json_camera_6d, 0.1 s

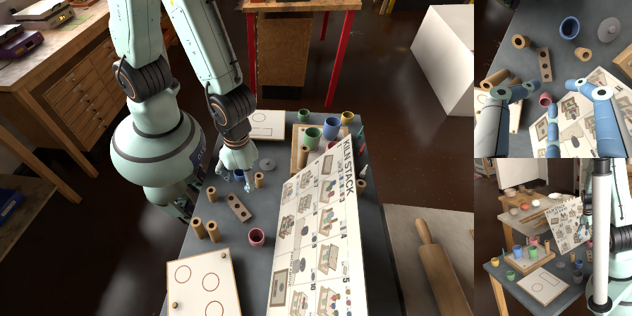R 14 58 675, 9 65 75, 99 -3 -10, 46, tips 0 -31 146, 27 15 147, -26 15 146. Base. Camera 705, -9 -64 -76
{"arm": {"position": [0.014, 0.058, 0.675], "rotation": [0.044, -0.760, 0.648, 0.995, -0.027, -0.099], "gripper": 0.046, "thumb": [0.000, -0.031, 0.146], "index": [0.027, 0.015, 0.147], "middle": [-0.026, 0.015, 0.146]}, "base": [0.000, 0.000, 0.000]}

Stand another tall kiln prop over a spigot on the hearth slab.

{"arm": {"position": [-0.027, 0.084, 0.662], "rotation": [0.087, -0.760, 0.644, 0.993, 0.014, -0.118], "gripper": 0.046, "thumb": [0.000, -0.031, 0.146], "index": [0.027, 0.015, 0.147], "middle": [-0.026, 0.015, 0.146]}, "base": [0.000, 0.000, 0.000]}
